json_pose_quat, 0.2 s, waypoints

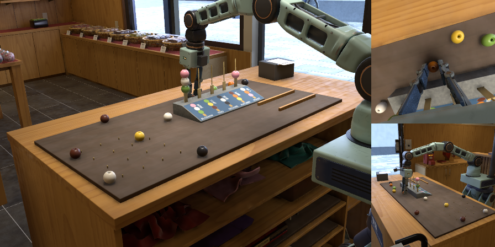R 747 -33 41, 14 0 -99, 4 -100 0, 28. Base. Camera -357 881 468, 73 -58 -35, -63 -77 -5
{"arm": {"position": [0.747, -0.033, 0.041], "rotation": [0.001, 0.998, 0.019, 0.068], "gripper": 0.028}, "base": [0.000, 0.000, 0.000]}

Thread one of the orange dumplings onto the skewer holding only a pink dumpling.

{"arm": {"position": [0.747, -0.033, 0.043], "gripper": 0.023}}
